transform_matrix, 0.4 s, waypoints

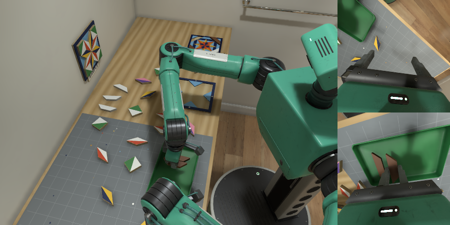R 507 -56 63, 0 0 -100, 48 88 0, 24. L 609 228 211, 0 0 -100, 0 100 0, 110. Base. Camera 645 460 975, -14 -64 -76, -97 22 -1
right matrix: -0.878 0.478 0.003 0.507 0.478 0.878 -0.002 -0.056 -0.003 -0.001 -1.000 0.063; gripper: 0.024
left matrix: -1.000 0.000 -0.002 0.609 0.000 1.000 0.000 0.228 0.002 0.000 -1.000 0.211; gripper: 0.110
base: 0.000 0.000 0.000

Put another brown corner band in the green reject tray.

right matrix: -0.874 0.487 0.003 0.505 0.487 0.874 -0.002 -0.053 -0.004 0.000 -1.000 0.047; gripper: 0.001
left matrix: -1.000 0.000 -0.001 0.610 0.000 1.000 0.000 0.228 0.001 0.000 -1.000 0.211
base: 0.000 0.000 0.001
